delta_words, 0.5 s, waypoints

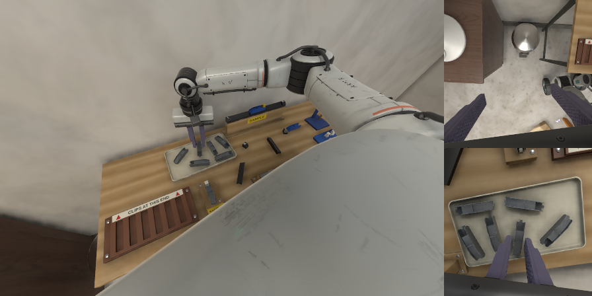R -95 467 387, 0 100 0, -99 0 -12, 25. L -549 187 -151, 0 100 0, 82 0 57, 128. Base. Head -35 52. Camera 1312, 0 79 61, 100 0 0

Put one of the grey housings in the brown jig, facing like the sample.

R left 1 down 13 near 2 tipright 1 L right 0 B500500500
